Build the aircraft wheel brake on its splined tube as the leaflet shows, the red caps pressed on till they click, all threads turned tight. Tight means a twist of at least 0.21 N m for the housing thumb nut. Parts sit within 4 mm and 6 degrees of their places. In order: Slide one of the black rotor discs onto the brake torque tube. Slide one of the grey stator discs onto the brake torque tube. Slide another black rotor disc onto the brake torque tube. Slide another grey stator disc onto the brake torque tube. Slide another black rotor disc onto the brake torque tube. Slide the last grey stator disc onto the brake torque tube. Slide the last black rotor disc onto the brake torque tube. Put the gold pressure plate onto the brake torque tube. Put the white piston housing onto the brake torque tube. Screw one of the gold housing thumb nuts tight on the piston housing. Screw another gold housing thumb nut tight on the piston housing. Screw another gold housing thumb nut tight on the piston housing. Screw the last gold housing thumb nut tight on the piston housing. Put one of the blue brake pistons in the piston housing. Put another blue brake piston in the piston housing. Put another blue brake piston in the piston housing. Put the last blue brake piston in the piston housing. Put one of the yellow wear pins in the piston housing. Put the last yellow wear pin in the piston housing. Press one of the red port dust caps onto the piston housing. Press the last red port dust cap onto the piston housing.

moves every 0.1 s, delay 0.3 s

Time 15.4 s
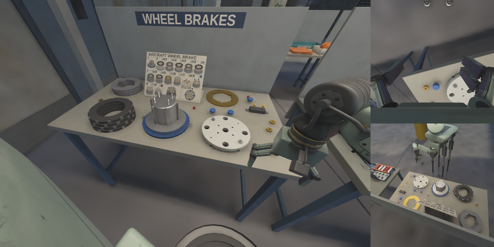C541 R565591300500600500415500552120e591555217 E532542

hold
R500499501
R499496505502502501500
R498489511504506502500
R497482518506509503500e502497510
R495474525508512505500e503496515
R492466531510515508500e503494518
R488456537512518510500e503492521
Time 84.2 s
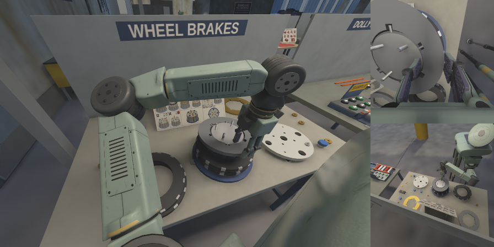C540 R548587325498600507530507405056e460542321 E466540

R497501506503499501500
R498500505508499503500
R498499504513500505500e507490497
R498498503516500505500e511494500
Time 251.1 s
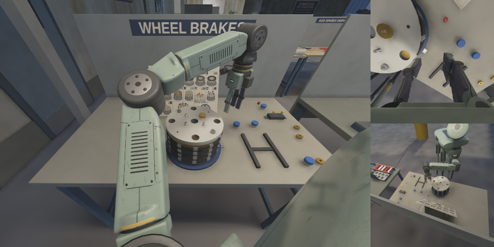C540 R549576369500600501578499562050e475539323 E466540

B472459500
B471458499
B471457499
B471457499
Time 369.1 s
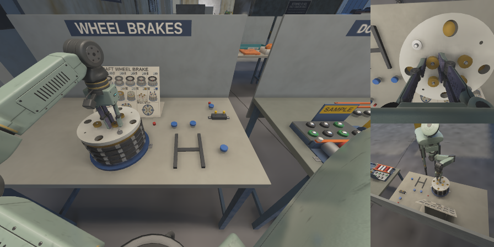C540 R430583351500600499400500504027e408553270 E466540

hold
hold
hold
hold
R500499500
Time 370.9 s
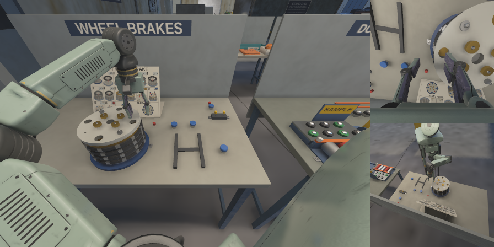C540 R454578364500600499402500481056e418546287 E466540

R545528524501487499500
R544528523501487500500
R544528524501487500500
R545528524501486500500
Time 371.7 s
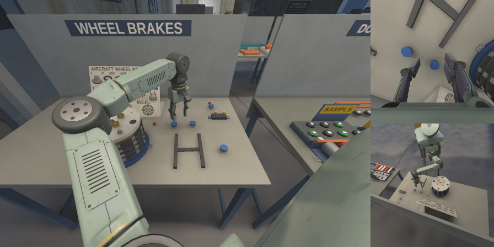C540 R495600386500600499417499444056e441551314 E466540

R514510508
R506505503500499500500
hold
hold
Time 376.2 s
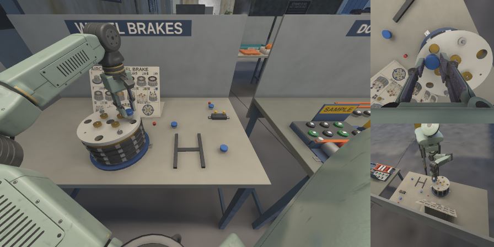C540 R441575362500600500436500423035e416541280 E466540

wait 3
R501500499500499500490
R502500497
R503500496
R504501496
R504501496
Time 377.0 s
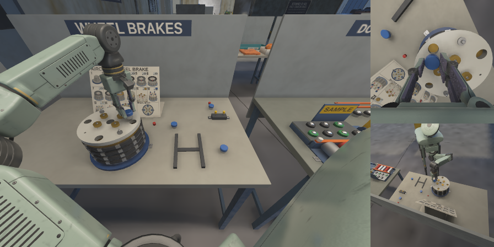C540 R441576362500600500437500423035e416542279 E466540

R504501496
R504501496e501496497
R504501496
R504501496
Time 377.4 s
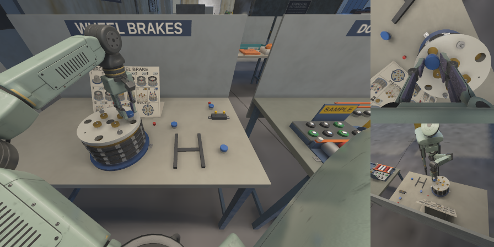C540 R443576360500600500437500422034e416541278 E466540

R503502497
R502504498
R500505499
R500505500
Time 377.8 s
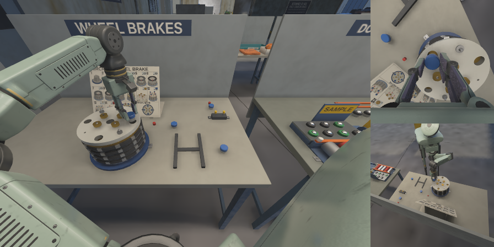C540 R444576359500600500437500422034e416540276 E466540

R500505500
R500505500
R500505500
R500505500
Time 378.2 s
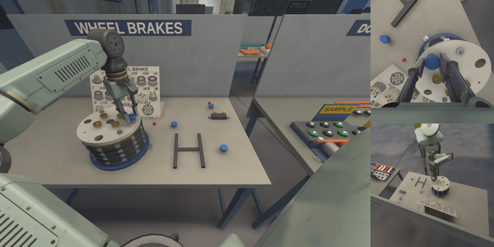C540 R445578358500600500437500422034e415541276 E466540

R500505500
R500505500
R500506500
R500506500
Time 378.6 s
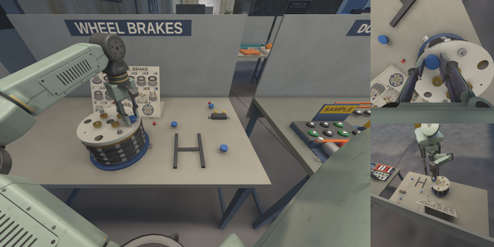C540 R445581358500600500437500422034e414542276 E466540

R500506500
R500509500
R500510500
hold
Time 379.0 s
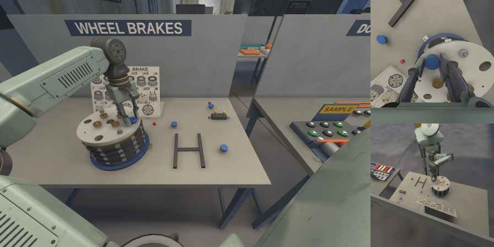C540 R445582358500600500437500422034e414543276 E466540

hold
R500505500499500499511
R500501500
R500499500
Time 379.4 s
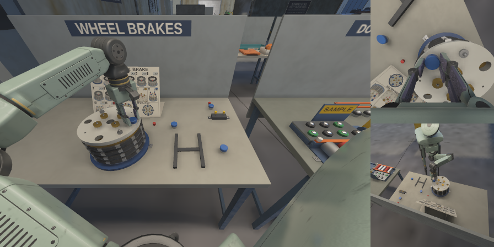C540 R445583358500600501437501422034e414543276 E466540

R500497500
R500498500
R500497500
R501490500
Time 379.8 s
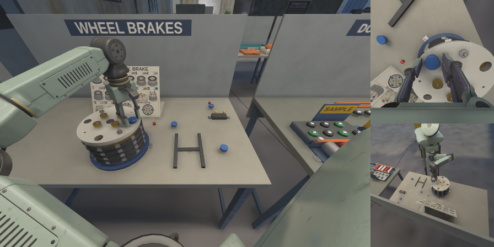C540 R445582358500600500437500422045e414543276 E466540

R506483500500500500511
R522484498
R539492497500501501500
R550504496
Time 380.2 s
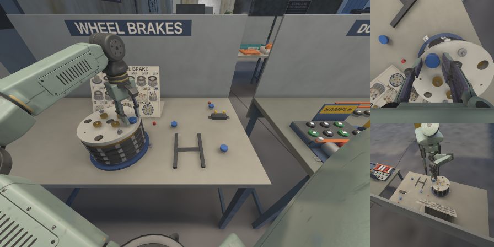C540 R445579358501600500437501422045e414542276 E466540

R556515496499501500500
R558521495e507512526
R558522495500501499500e509513528
R557522495e513507526
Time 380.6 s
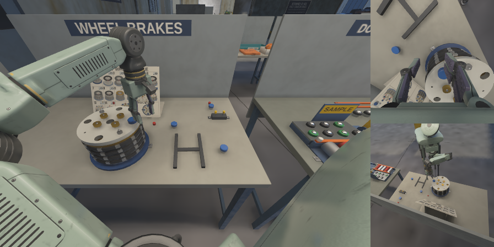C540 R463578357499600500436500423056e418539280 E466540

R556521495
R557522495500501500500e520512534
R557522496e522517537
R558523495500501499500
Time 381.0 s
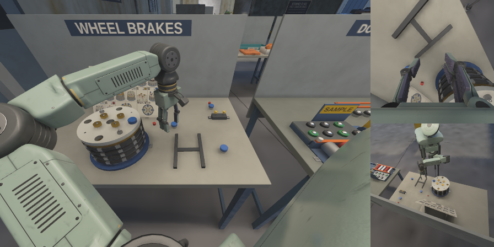C540 R488588354500600500435500424056e423542291 E466540

R557522495
R558522495500501499500
R556522496
R551521496
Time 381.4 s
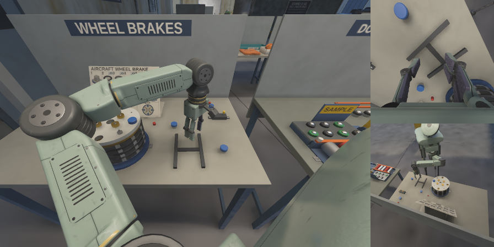C540 R513597352500600500434499424056e434546306 E466540

R546520496
R534516498501501499500
R522512498
R510506499
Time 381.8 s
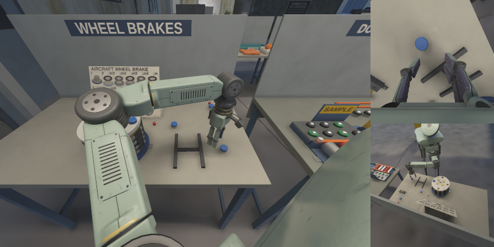C540 R536607350500600499434499425056e450548318 E466540

hold
hold
R500500501500500500500
hold
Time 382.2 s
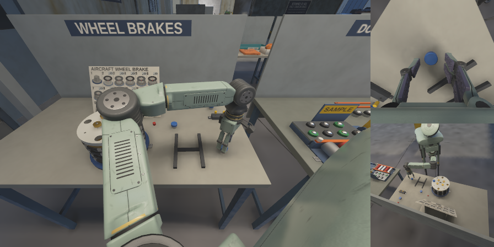C540 R545611349500600500433500425056e458550323 E466540

R500500500
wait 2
R500506501500500500490
R500513501
R500516501
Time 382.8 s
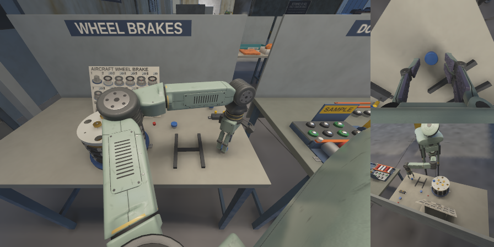C540 R545611350500600500433500425056e458550323 E466540

R500513501
R500508500
R500503500
hold
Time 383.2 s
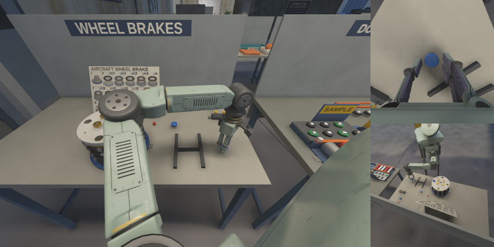C540 R545616350500600500433500425046e458552324 E466540

hold
R500500500500500500485
hold
hold
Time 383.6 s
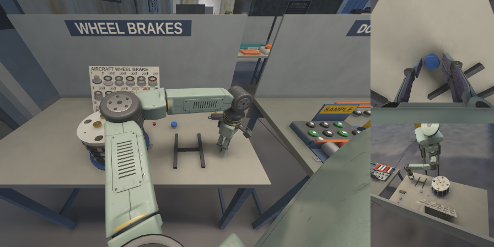C540 R545618350500600500433500425046e458553324 E466540

hold
hold
hold
R500500500500500500495
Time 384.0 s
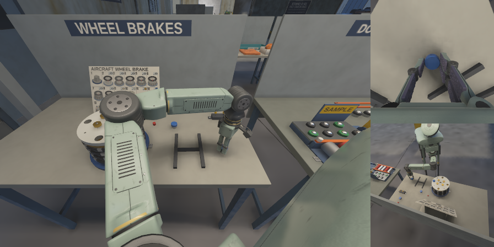C540 R545618350500600500433500425035e458553324 E466540

R500499500
R500497500
R499488500
R496478501
R482470505500498500500
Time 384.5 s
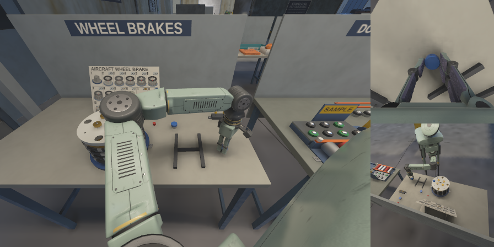C540 R545617350500600500433500425035e458553324 E466540

R466467509500496500500
R454469513500495500500
R448472514499495500500
R443475515499495500500
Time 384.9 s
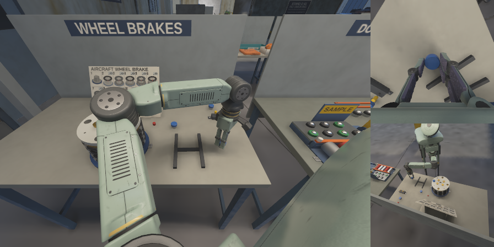C540 R539607352500600500435500424035e455549321 E466540

R441479515500494501500
R441480516500493501500
R442480516500494501500
R441480516500494501500
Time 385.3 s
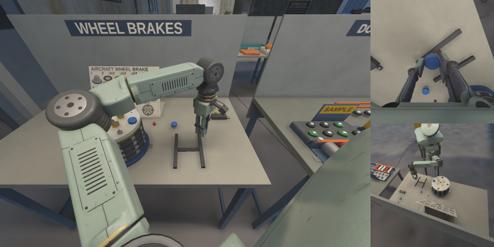C540 R516595358501600500441500419035e441546312 E466540

R441480516500494501500
R442480516500494500500
R442480516500494500500
R441481515500494501500
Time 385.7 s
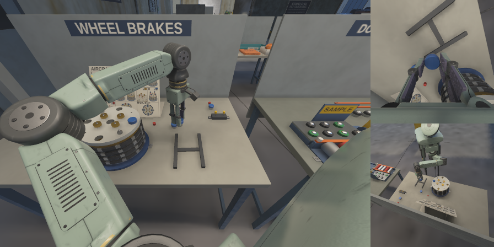C540 R490587365501600500449500414035e430545302 E466540

R440482516501494501500
R440485516501494501500
R439489517500493501500
R439494517500493501500
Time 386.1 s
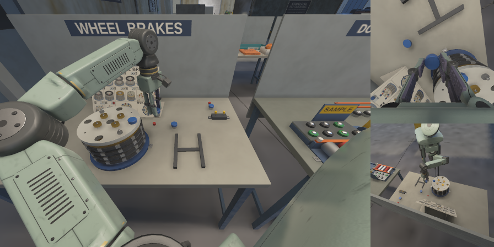C540 R465578371501600499457500410035e425544295 E466540

R439497517500494501500
R442499516501494501500
R449500514501495502500
R463504511500496502500
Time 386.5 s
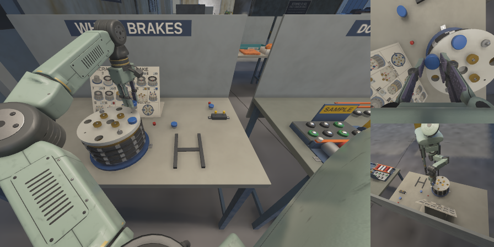C540 R438574378501600499466500406035e424544294 E466540

R478507508
R490506505
hold
hold
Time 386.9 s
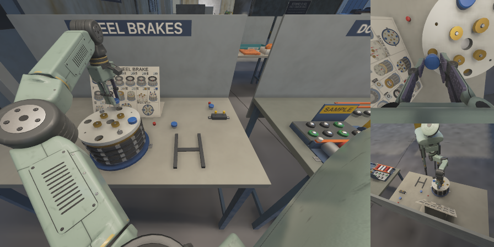C540 R418575383501600499472499404035e428545299 E466540

hold
hold
hold
hold
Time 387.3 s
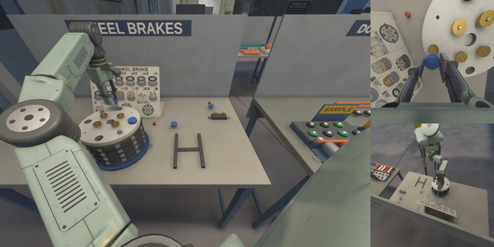C540 R417576384500600500472500404035e428546300 E466540

R501500499500499500490
R503501498
R505501498
R506501498
R505501498
R505501498
R505500498
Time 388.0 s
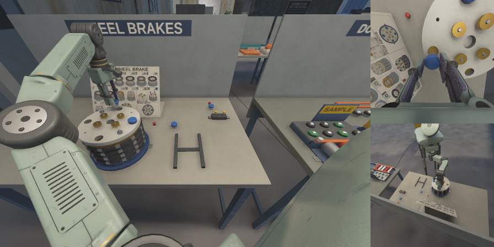C540 R418576384500600500473500404034e427546299 E466540

R505501498
R504502498
R503504499
R501505500
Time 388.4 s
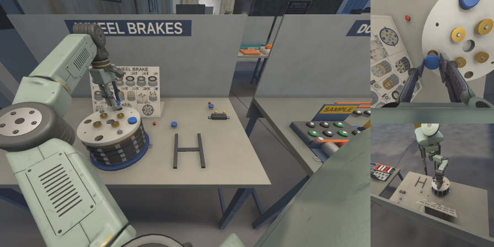C540 R420577383500600500473500404034e426546298 E466540

R500505500
R500505500
R500505500
R500505500
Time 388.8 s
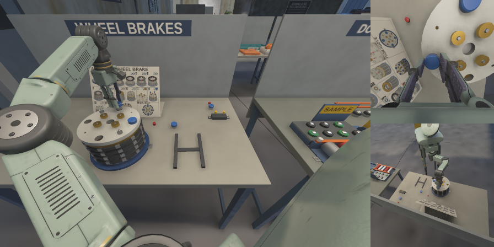C540 R421578382500600500473500404034e425547297 E466540

R500505500
R500505500
R500505500
R500505500
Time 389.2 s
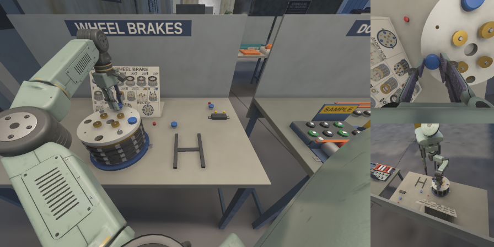C540 R421581382500600500473500404034e424548297 E466540

R500505500
R500506500
R500508500
R500510500
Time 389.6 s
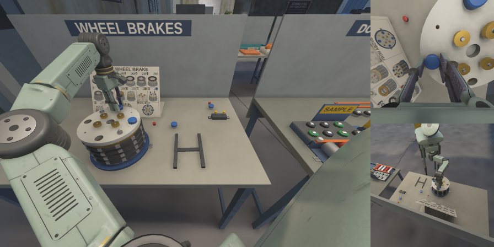C540 R421583382500600500473500404034e423549296 E466540

hold
hold
R500505500499501499511
R500501500
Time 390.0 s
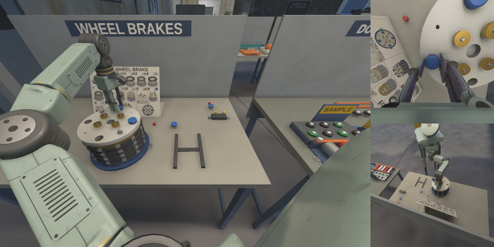C540 R421583382499600500473500404034e423549296 E466540

R500500500
hold
R500498500
R500498500
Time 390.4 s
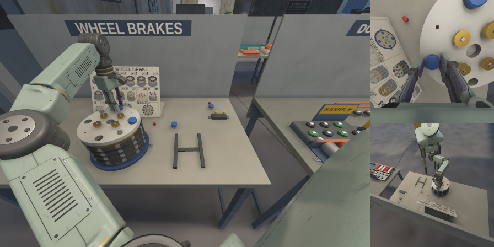C540 R421583382500600500472500404038e423549296 E466540

R501490500
R505483501500500500511
R519485503
R535492506
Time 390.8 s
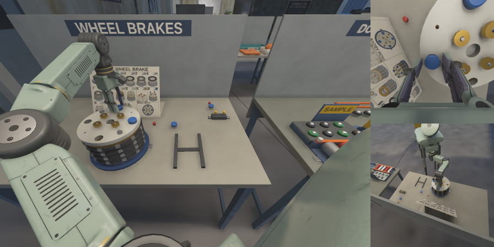C540 R421582382500600499472500404045e423549296 E466540

R548501509500499500500
R553509510
R554519510
R551526509
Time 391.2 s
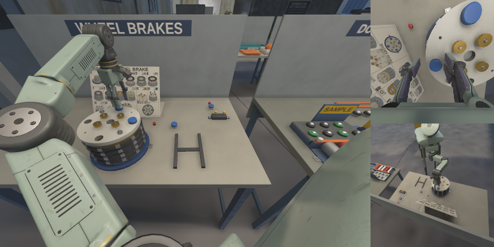C540 R430577383500600500472500404056e427546299 E466540

R547531508
R545534508
R544538508
R541538507
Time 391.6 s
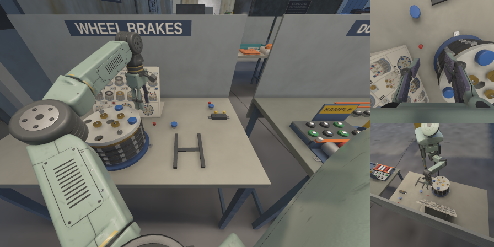C540 R453584388500600499473500404056e431548304 E466540

R538535506501499500500
R534530506
R526523504
R516516503
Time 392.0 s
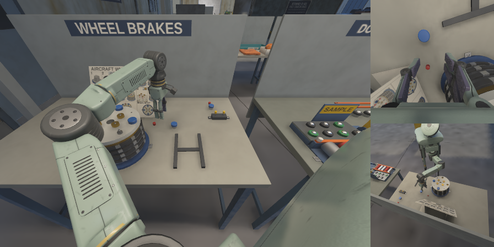C540 R472600391500600499473499404056e435555311 E466540

R508507502
hold
hold
hold
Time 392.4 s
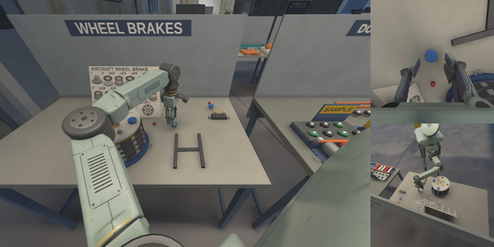C540 R484611393500600500474500403056e438560315 E466540

hold
R500507500500500500490
R499513500
R499516500
R499514500
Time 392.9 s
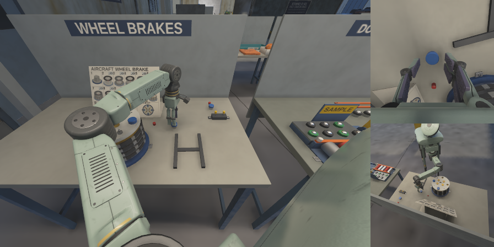C540 R484611393500600500474500403056e439560315 E466540

R500508500
R500502500
hold
hold
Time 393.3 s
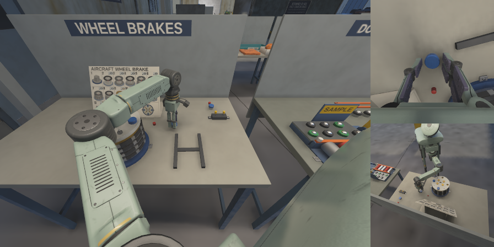C540 R484617393500600500474500403046e438563316 E466540

R500500500500500500485
hold
hold
hold
hold
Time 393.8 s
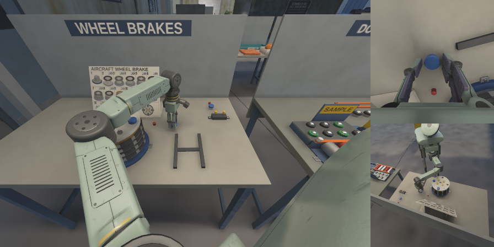C540 R484618393500600500474500403045e438563316 E466540

hold
R500500500500500500496
R500499500
R500494500
R499485500
R493475497
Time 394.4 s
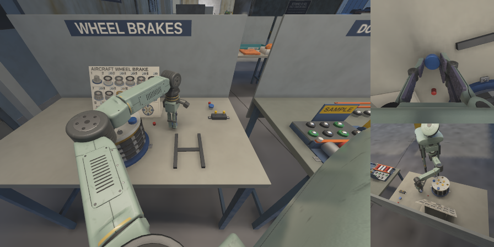C540 R484618393500600500474500403035e438563316 E466540

R483466494
R474461490499499500500
R465460487
R461460486500499500500
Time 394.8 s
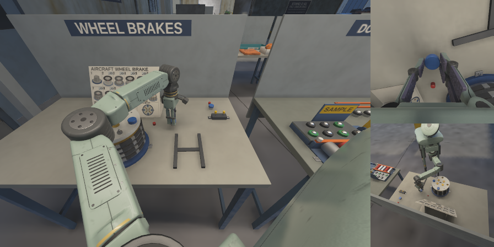C540 R482610392500600500474500403035e437560315 E466540

R460460485500498500500
R460460485
R460462485500499500500
R456464484500498500500
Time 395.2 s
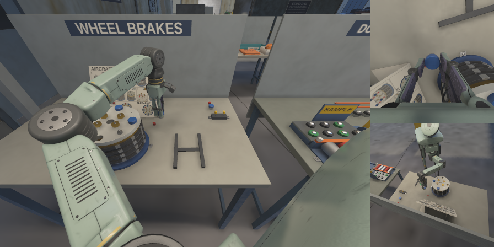C540 R466592387500600500476500403035e432552307 E466540

R454470483
R451478482499498500500
R448487481
R446494480500498500500
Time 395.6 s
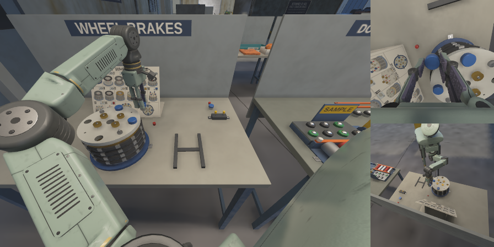C540 R448576380500600501478501402035e427545298 E466540

R445498480500498501500
R445500480500498501500
R446501480500498500500
R449503481500498500500
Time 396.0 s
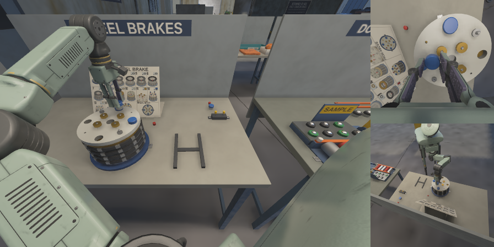C540 R425571371501600500481500402035e421543288 E466540

R452506482500498501500
R463509487
R477511492
R489510496
